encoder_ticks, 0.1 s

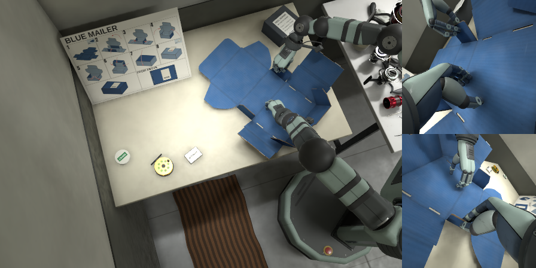R joints 94 17 28 43 -3 -59 -84, 600 -182 67, -16 -7 -98, 22 97 -11, 0, tips 11 30 104, 15 40 104, 3 43 104, -10 45 103. L joints 103 -4 30 86 10 15 -33, 527 -31 14, 0 0 -100, -81 59 0, 46, tips 12 -8 104, 17 -67 105, 3 -66 105, -10 -68 102. Torso joints 759. Base. Camera 478 509 1291, 18 -22 -96, -80 -60 -1
3122,2236,2367,2542,2011,1380,1093,0,11,30,104,15,40,104,3,43,104,-10,45,103,3219,2001,2394,3031,2157,2223,1668,46,12,-8,104,17,-67,105,3,-66,105,-10,-68,102,759,0,0,2048

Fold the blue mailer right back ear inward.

3207,2233,2304,2686,2011,1443,1062,0,15,49,97,17,28,99,4,40,103,-10,40,101,3197,1998,2385,3021,2152,2232,1661,31,13,-16,104,17,-66,105,3,-66,105,-10,-68,102,758,0,0,2048
